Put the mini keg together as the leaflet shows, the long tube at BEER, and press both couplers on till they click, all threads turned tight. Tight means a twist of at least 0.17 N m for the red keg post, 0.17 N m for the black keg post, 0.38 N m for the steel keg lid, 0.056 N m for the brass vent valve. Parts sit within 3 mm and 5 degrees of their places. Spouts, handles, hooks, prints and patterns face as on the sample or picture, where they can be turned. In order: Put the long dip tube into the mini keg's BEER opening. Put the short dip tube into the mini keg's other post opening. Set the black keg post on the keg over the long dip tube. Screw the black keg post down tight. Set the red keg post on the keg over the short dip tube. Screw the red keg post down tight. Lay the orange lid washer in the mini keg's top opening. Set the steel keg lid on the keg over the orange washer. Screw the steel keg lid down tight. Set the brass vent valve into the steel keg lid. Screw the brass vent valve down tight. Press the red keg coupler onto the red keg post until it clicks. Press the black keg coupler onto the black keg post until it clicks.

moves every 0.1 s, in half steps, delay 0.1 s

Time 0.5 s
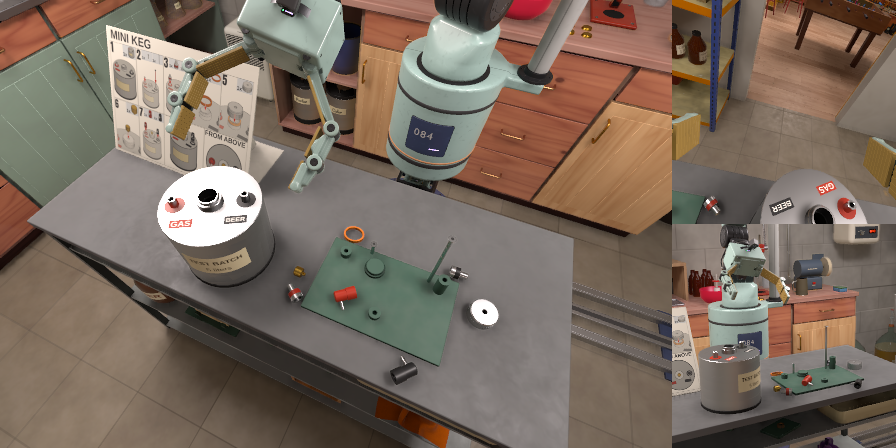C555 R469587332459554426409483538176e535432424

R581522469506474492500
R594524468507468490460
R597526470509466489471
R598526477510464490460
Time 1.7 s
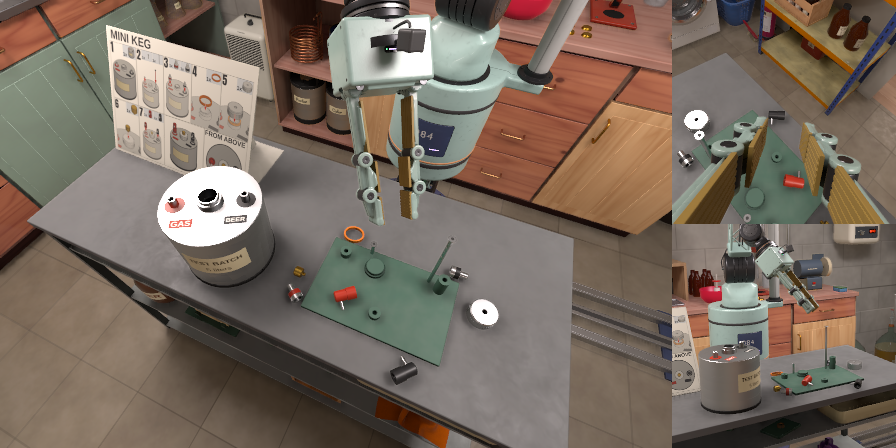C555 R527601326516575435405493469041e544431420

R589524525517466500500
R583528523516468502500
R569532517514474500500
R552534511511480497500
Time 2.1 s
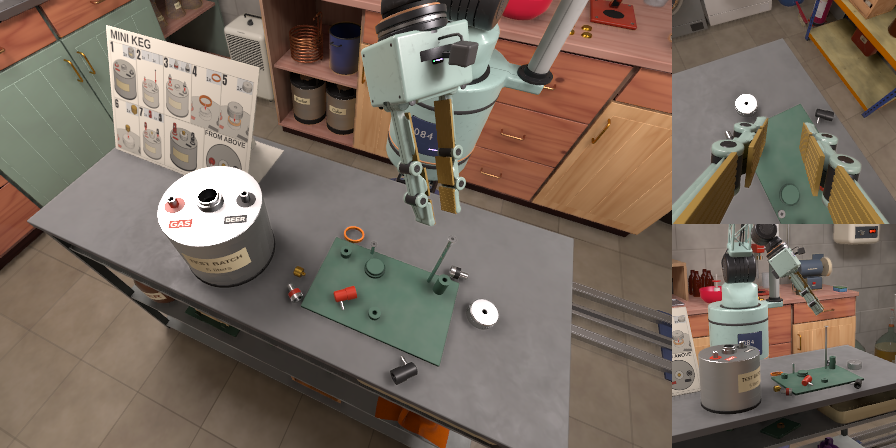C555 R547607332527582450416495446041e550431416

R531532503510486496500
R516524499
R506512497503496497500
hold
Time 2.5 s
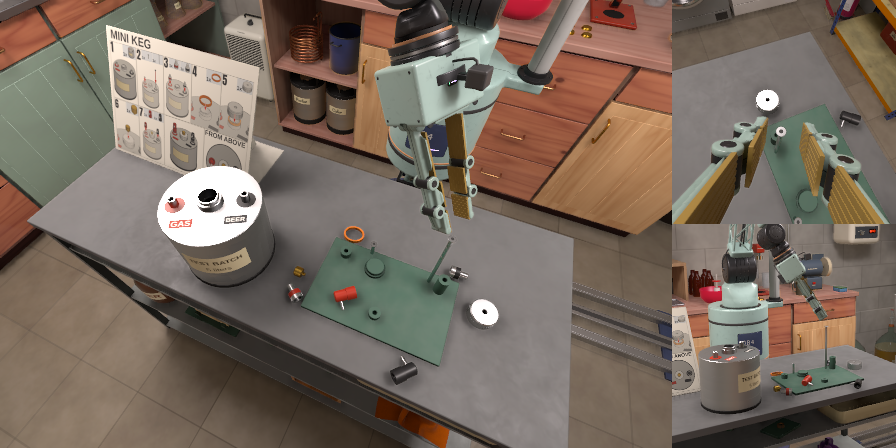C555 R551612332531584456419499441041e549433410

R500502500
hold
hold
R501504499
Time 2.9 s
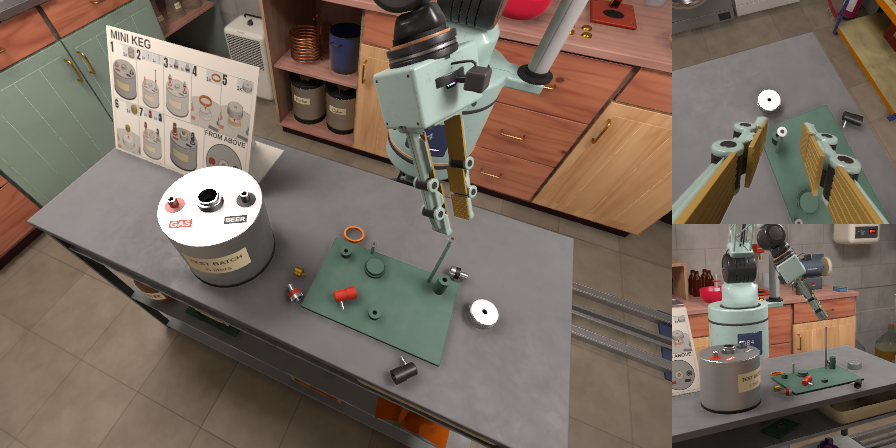C555 R551613332532584456420500440041e549434409

R501510499
R504520496
R506530494
R506534494
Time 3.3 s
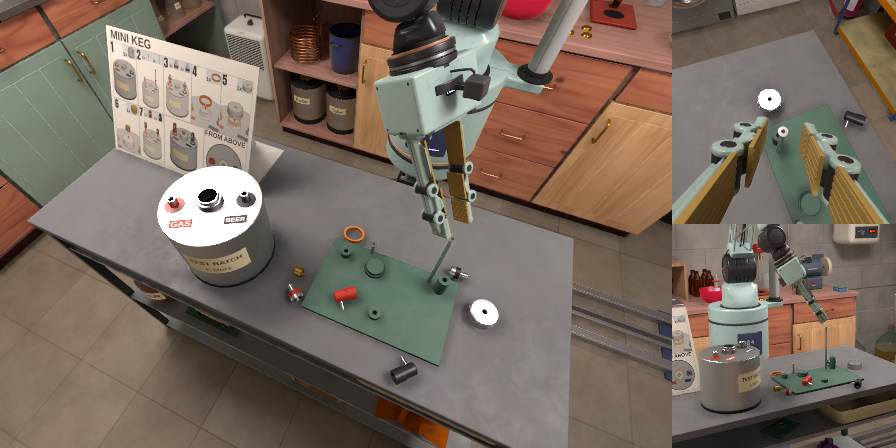C555 R552617331532584457420500440041e547436405

R506532494
R504522496
R501516496
R500510497
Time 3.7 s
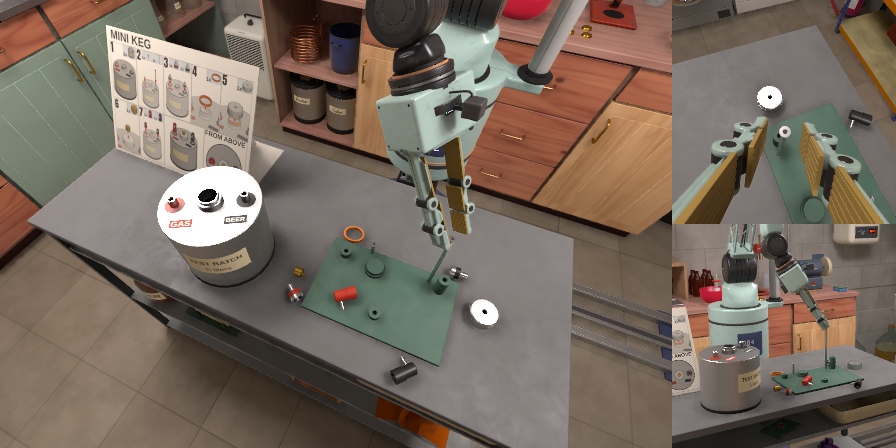C555 R553622330532584457420500440041e545439400

R501506499
hold
hold
R500500500500502500467
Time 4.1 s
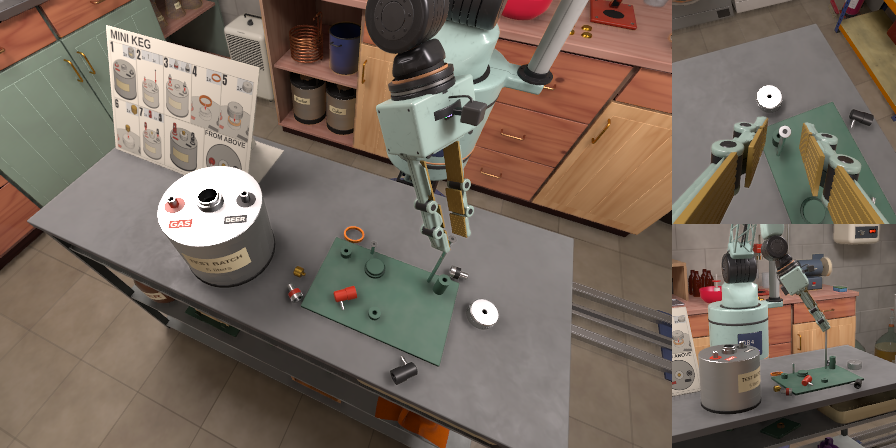C555 R553623330532584456420500440041e544440398

hold
hold
hold
hold
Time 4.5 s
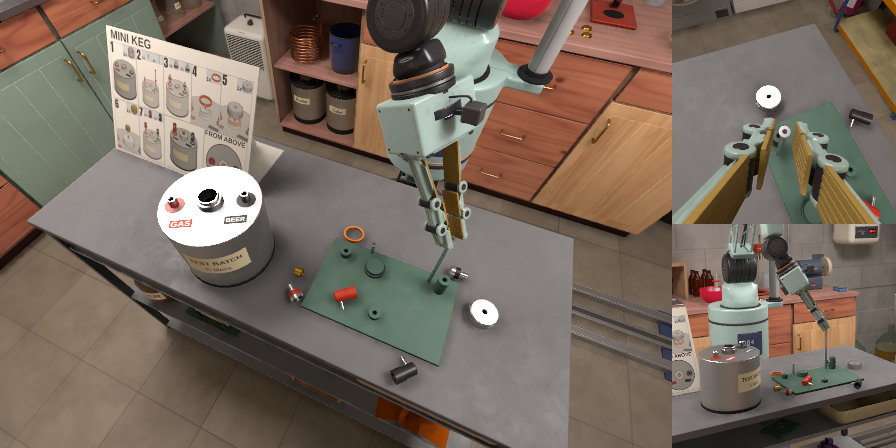C555 R553623330532584456419500441016e544440398

hold
hold
R500492500
R500480500497500500500
R484462504496504501500
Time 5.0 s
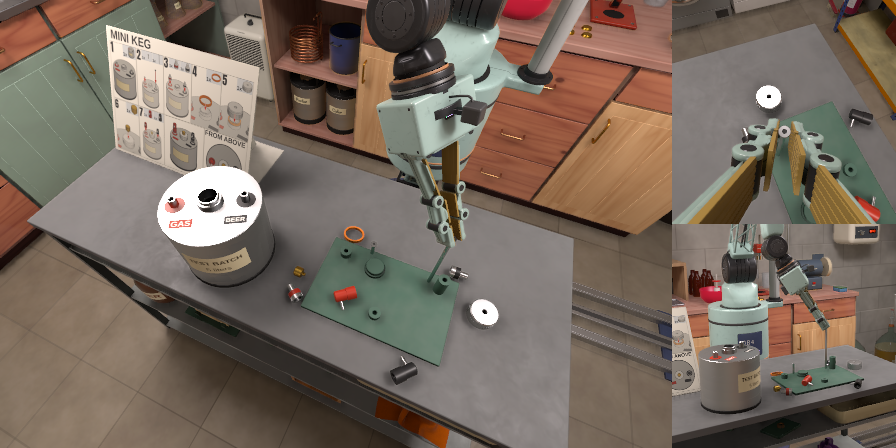C555 R553622330532584456419500441013e545439400

R460446511494510503500
R436438517496516501500
R422442520497522500500
R413448520499526499500
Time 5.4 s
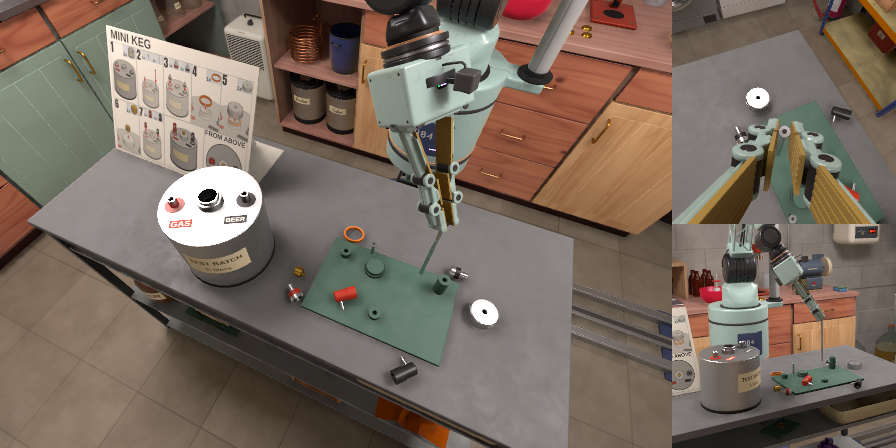C555 R545612332528583451415497447013e547433411

R409450521500528500500
R406450521501528501500
R406452521503528500500
R406454524503530500500
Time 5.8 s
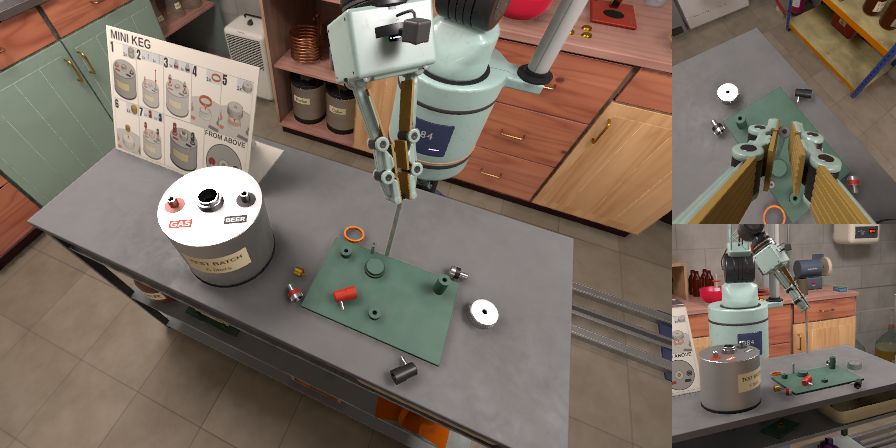C555 R524599337518582446406499466013e548427429

R405456523503530500500
R405454523503530500500
R405454523504528501500
R408454523503528503500
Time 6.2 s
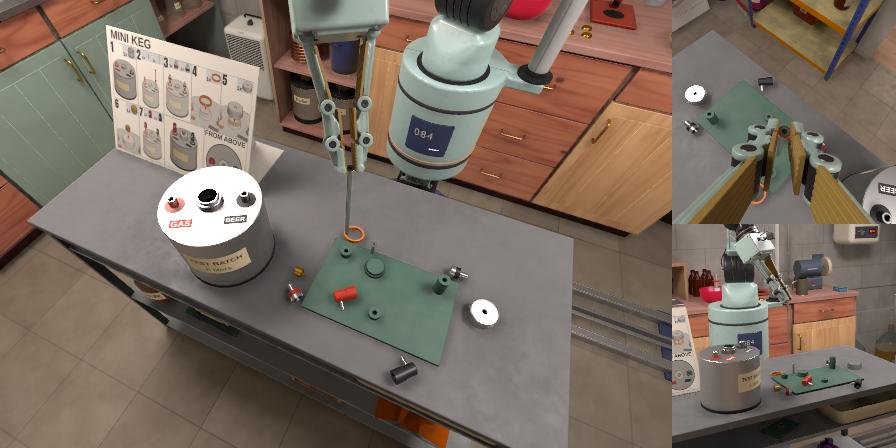C555 R503589343509583444401502487013e550425438

R406454521501528504500
R403456521501528504500
R402458523501528504500
R406462521501524504500
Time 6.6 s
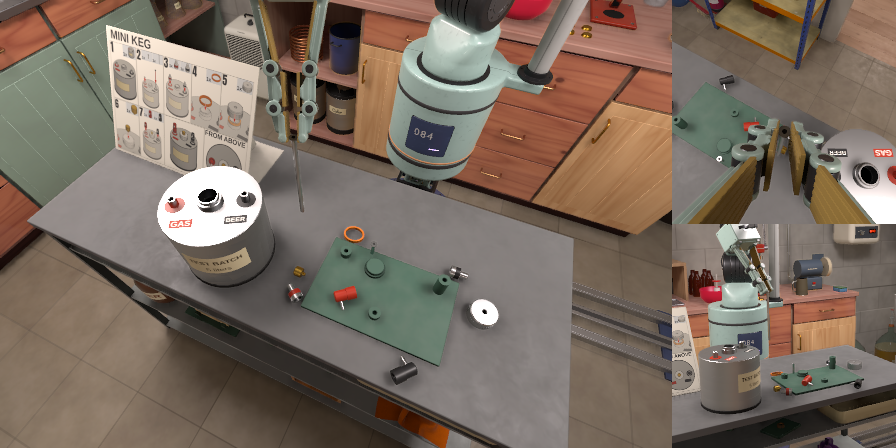C555 R483579348497583445400501506013e551424444

R411468520501522504500
R425482517500520503500
R440496513500514503500
R460508508501510501500
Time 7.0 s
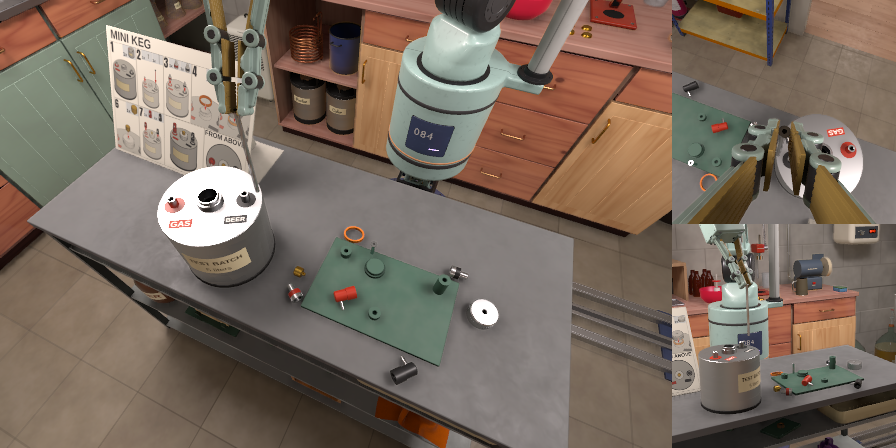C555 R467574352490583446402501519013e549424445

R482516504
R496514499
R501506499
hold
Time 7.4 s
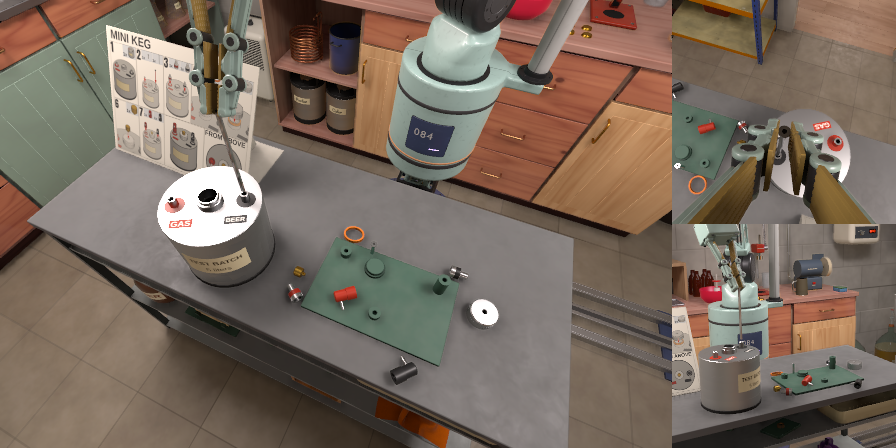C555 R461576353487584447403500524013e546425444

hold
hold
R499502499501500499500
hold
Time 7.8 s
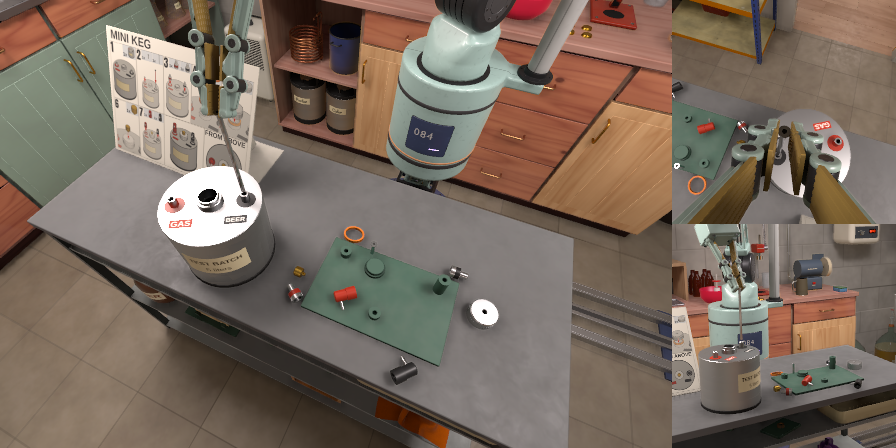C555 R462576353487584447403500524013e546425444

R499506499
R500508500
R500510500
R500510500
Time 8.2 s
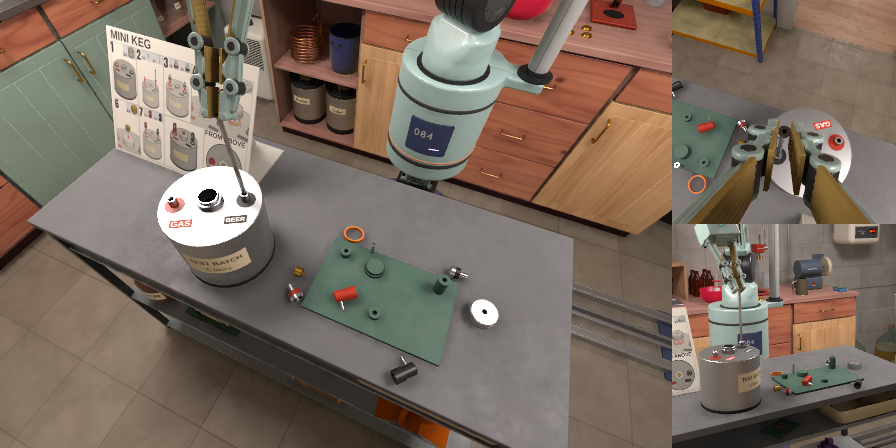C555 R461578353488584447403501524013e544425443

R500512500
R500512500
R500510500
R500510500
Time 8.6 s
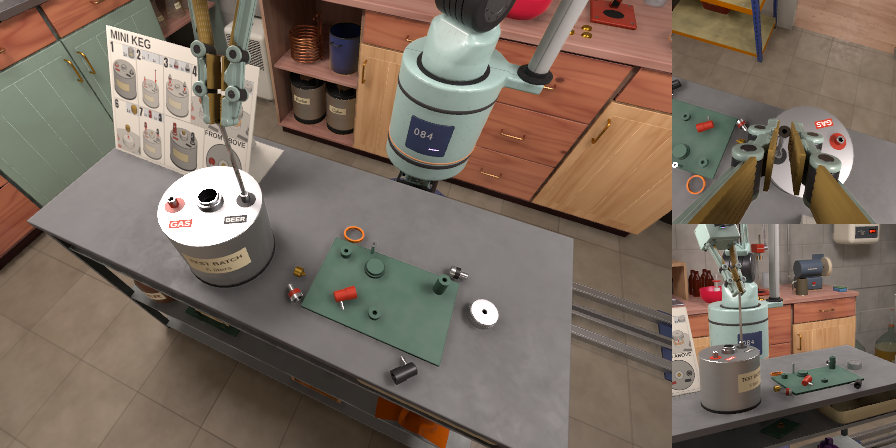C555 R461580353488584447403500524013e543426442

R500512500
R500512500
R500512500
R500512500
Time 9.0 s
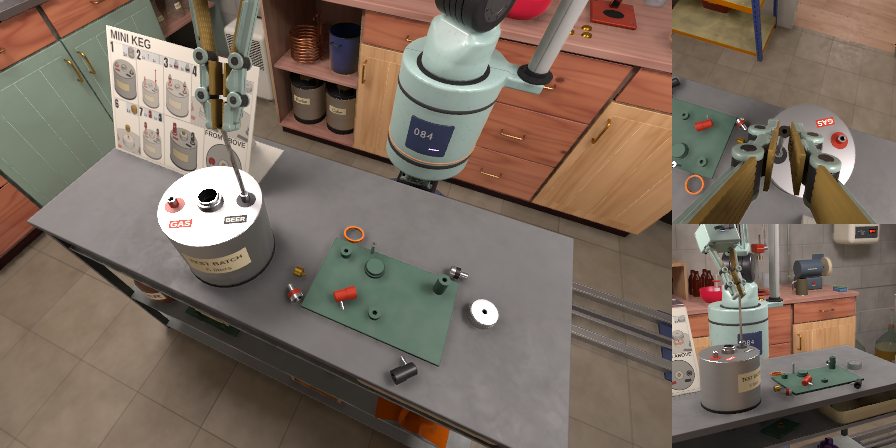C555 R461583353488584447403500524013e541427441

hold
R501502501
hold
hold
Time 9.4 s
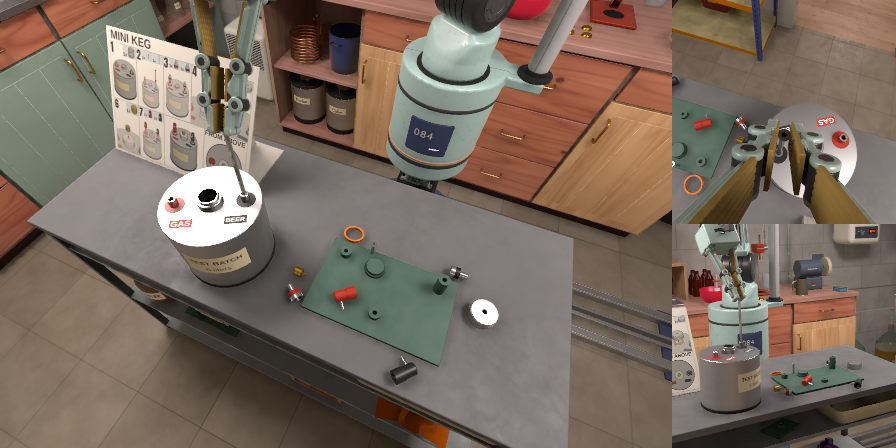C555 R461584353488584447403500524013e541427441

R500502500
R500510500
R500520500
R499538499
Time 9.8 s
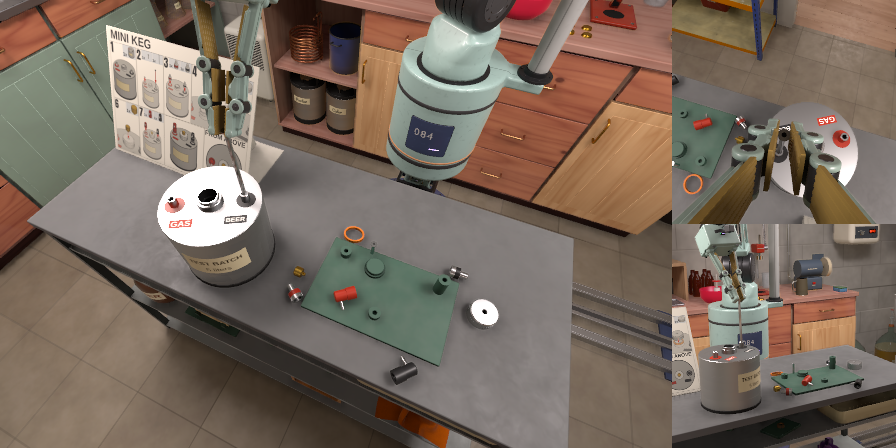C555 R461586353488584447403501524013e540427440

R500556500
R500570500
R501572501
R500574500
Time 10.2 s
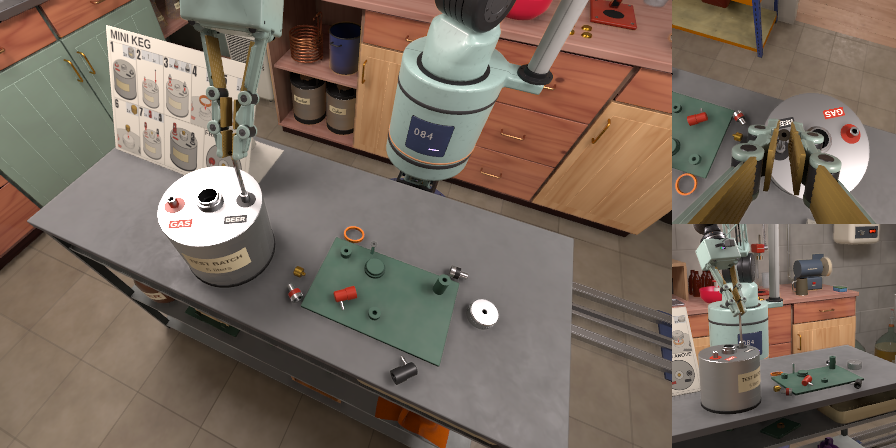C555 R461600353488584447403501524013e529432434

R500572500
R501562501
R501550501
R501538501
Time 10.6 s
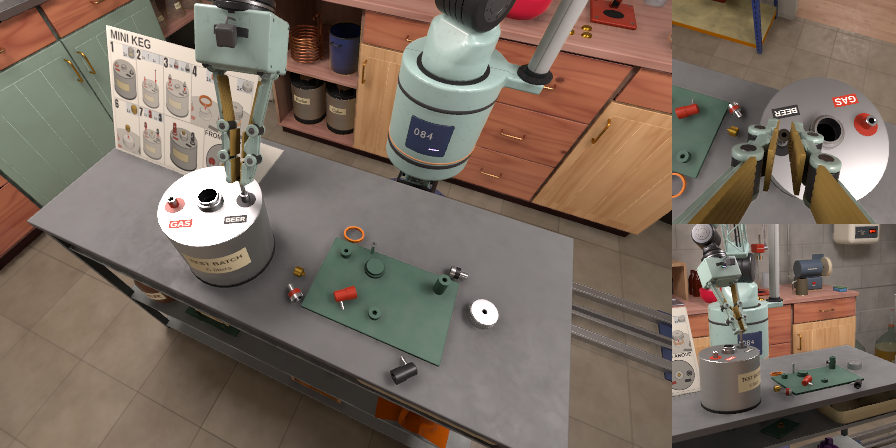C555 R461614353487583446403500523013e518438427

R501528501
R501518501
R501512501
R501506501
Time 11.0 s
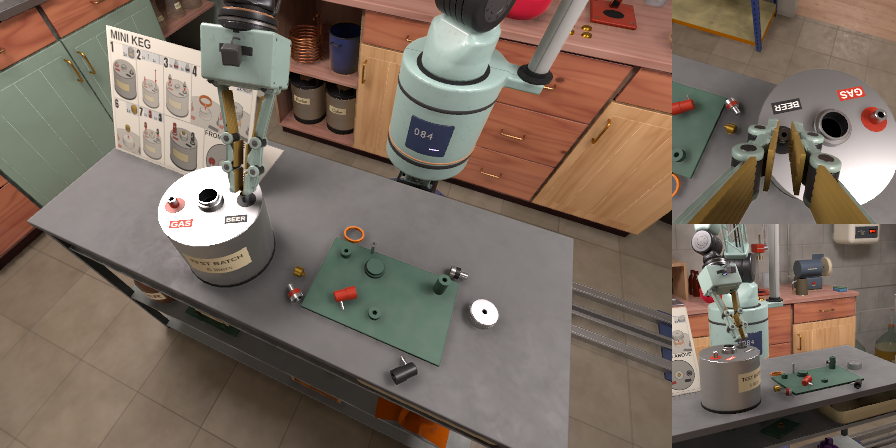C555 R461618353487584447403500524013e515440425

hold
hold
R500500500500500500500
hold
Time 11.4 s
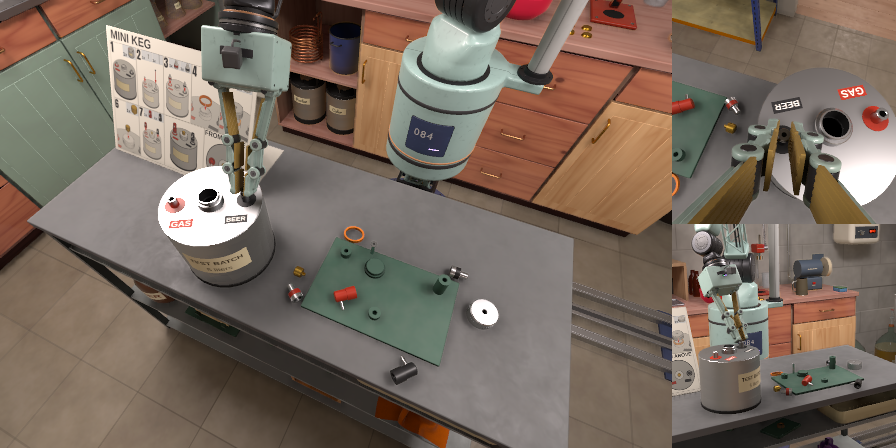C555 R461619353487584447403500524013e514441424

hold
hold
hold
hold
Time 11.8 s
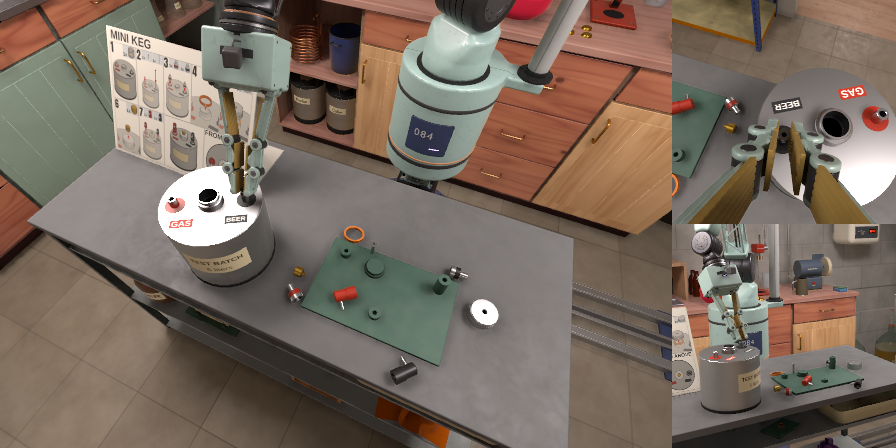C555 R461619353487584447403500524013e514441424

hold
hold
R500500500500500500514
hold
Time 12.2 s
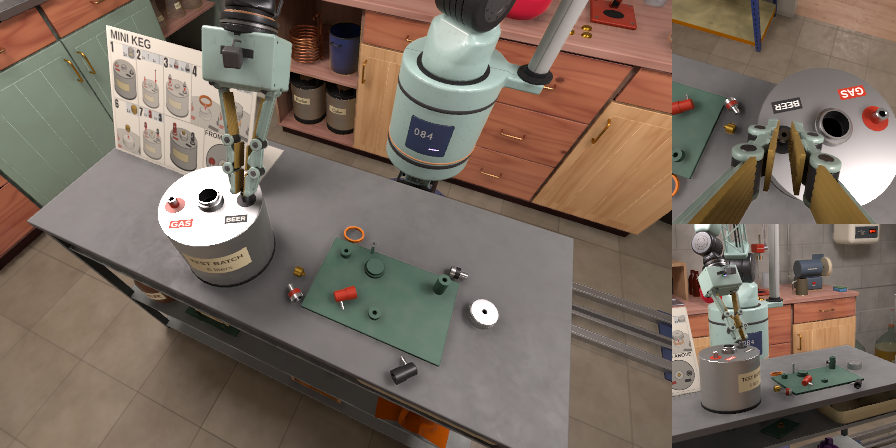C555 R461619353487584447403500524013e514441424

hold
hold
hold
hold
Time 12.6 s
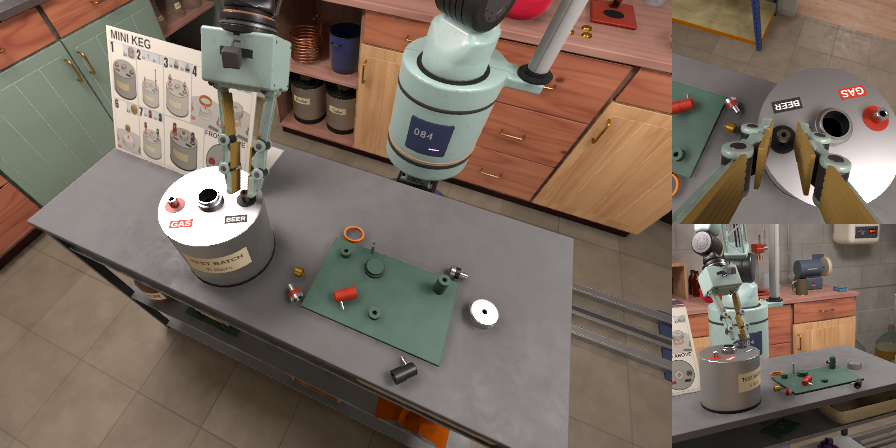C555 R461619353488584447403501524027e514441424

hold
hold
hold
hold
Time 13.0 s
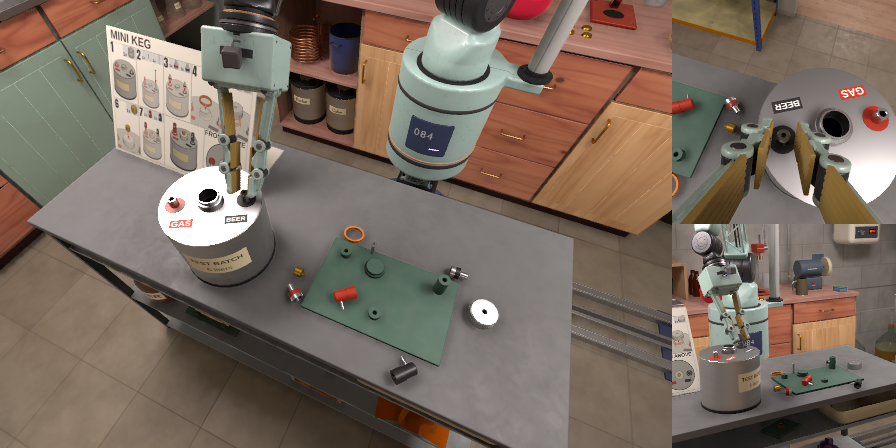C555 R461619353488584447403501524027e514441424

R501488504
R507478510
R528472512501494501500
R552480508503486503503
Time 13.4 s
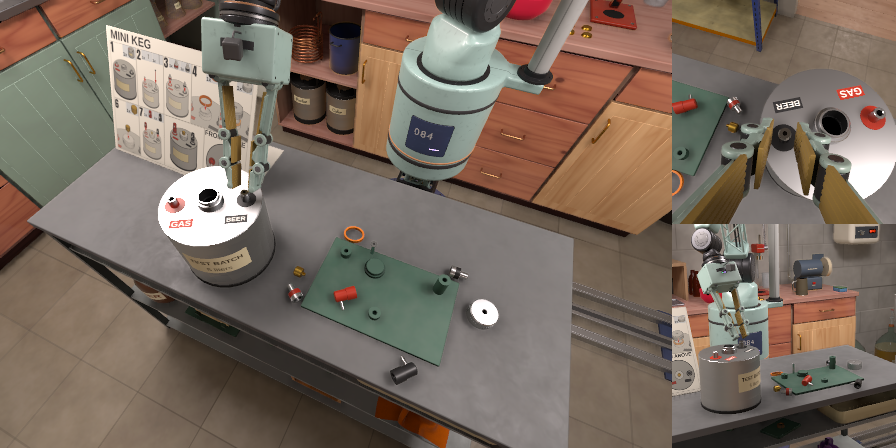C555 R464615354488584447402500522027e519438427

R575502503503478503503
R586526497504470501505
R586540494506466500500
R582540493504464499504
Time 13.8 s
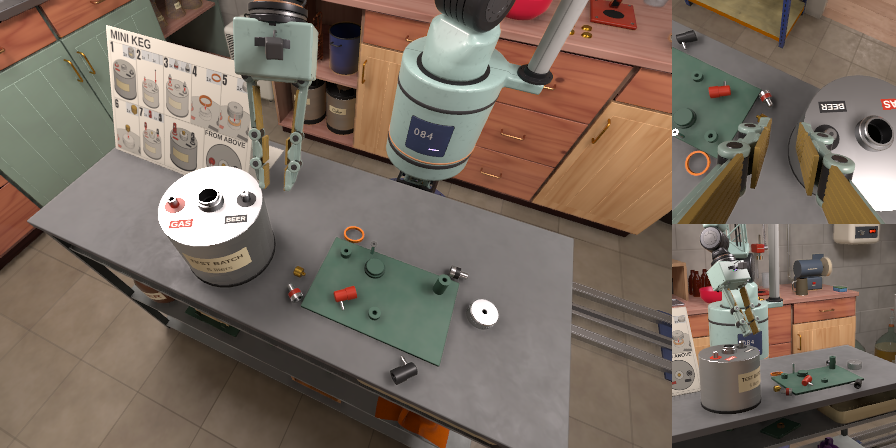C555 R481618354496585448400497502032e522437424

R578538494503464500500
R574540493501464499500
R574540493501464499500
R572542494501464499504
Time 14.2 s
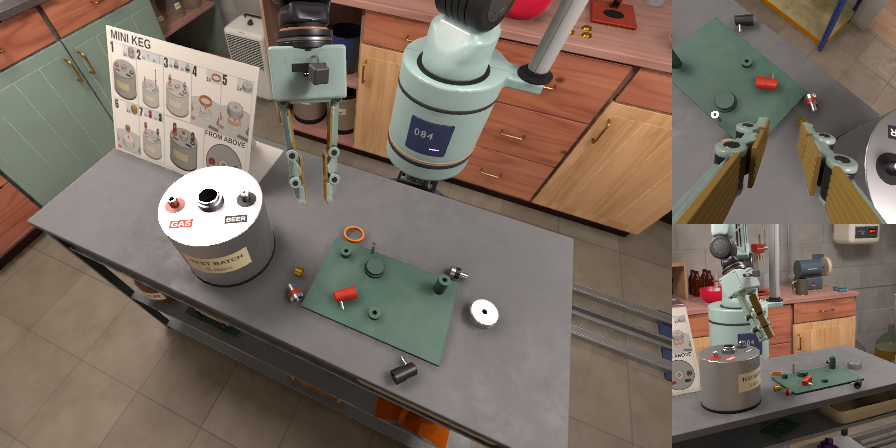C555 R498626353508586450403495476036e519441417

R574544493501464499500
R572546491500464497500
R571548493501466496500
R565548493502470493500
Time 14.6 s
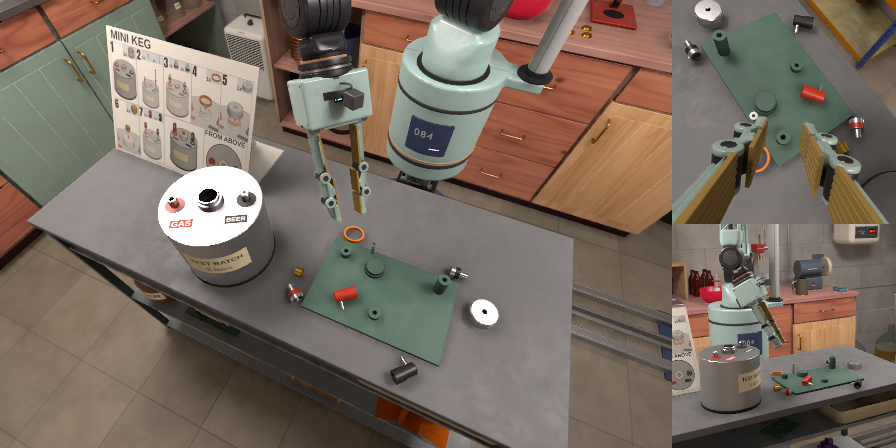C555 R513636351521587455412496452040e515447406

R551544492502476493500
R535540493503484494500
R520530495501492496500
R507520496500496497500
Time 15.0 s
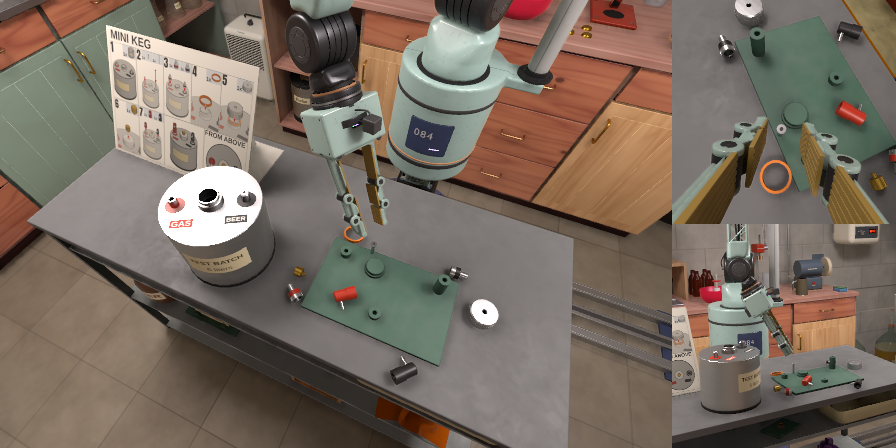C555 R522644350529587459419499441040e512453398

R501508499
hold
R500500500
hold
R500502500
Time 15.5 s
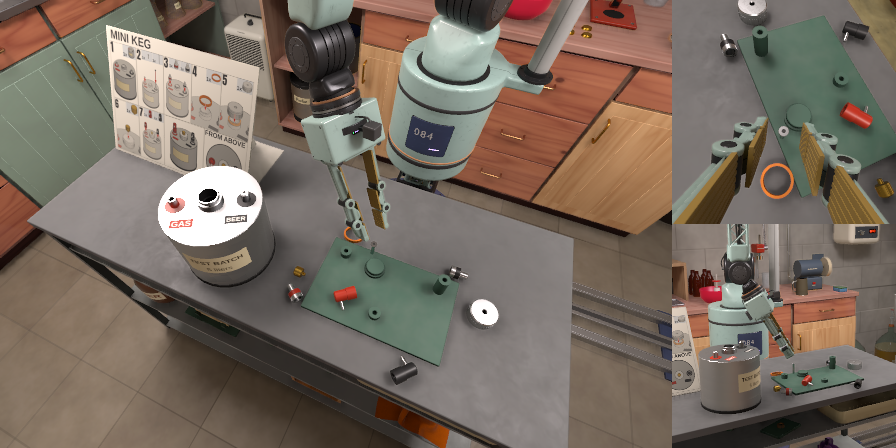C555 R522646349530586460420500440040e509456396

R500506500
R500512497
R503522494
R504530493
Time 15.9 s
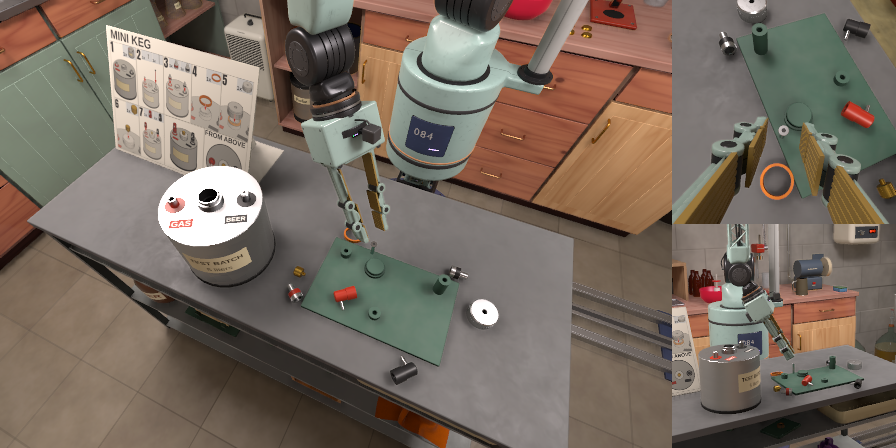C555 R522648349530586460420500440040e508458393

R504534493
R506528494
R504520496
R503514497
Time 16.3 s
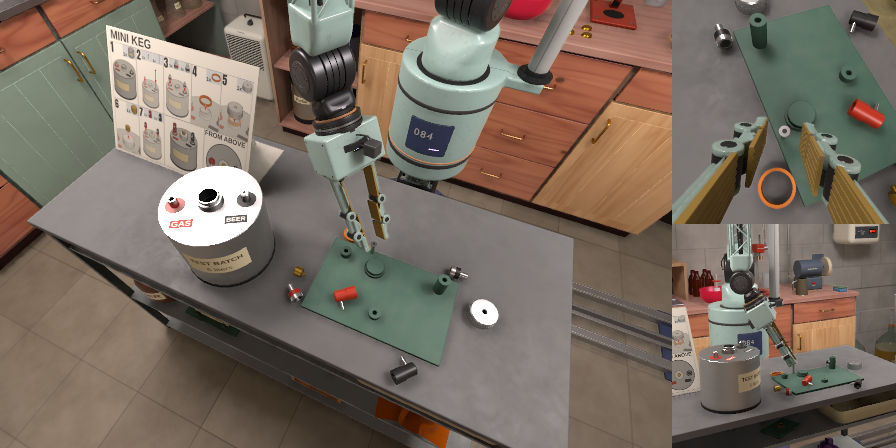C555 R523655347530586460420500440040e504464388

R501508499
hold
hold
hold
R500502500500500500467
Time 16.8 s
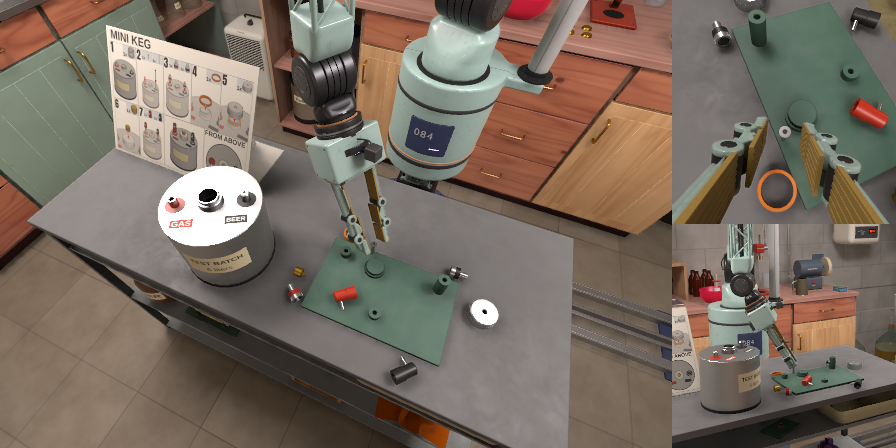C555 R524656347530586460420500440040e504465387

hold
R499500499
hold
hold
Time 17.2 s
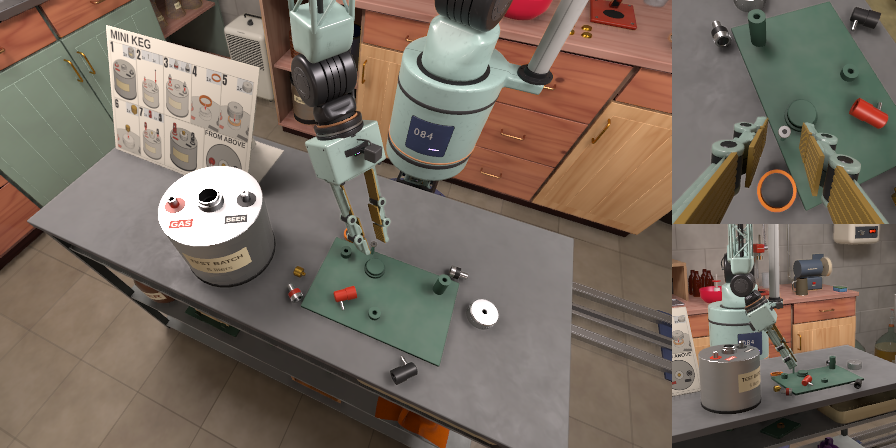C555 R523656347530586460420500440034e504465387

hold
hold
hold
R500494500
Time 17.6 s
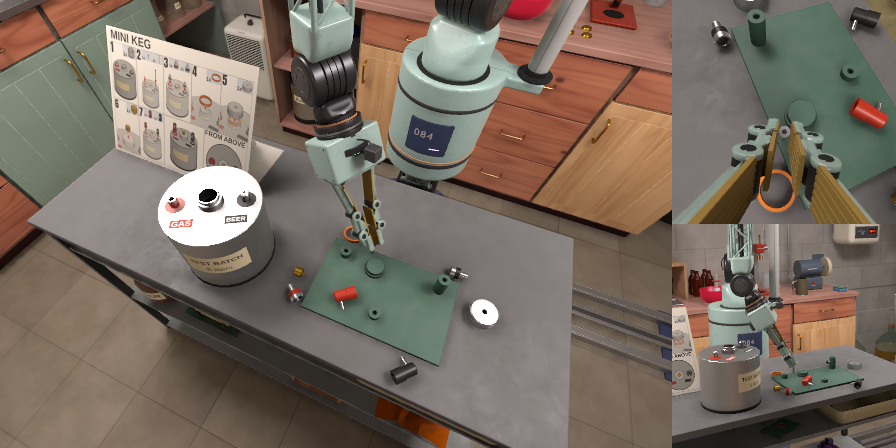C555 R523656347530586460420500440013e504465387

R500482500
R500458500497502503500
R499432501496504504500
R491414503494508506500
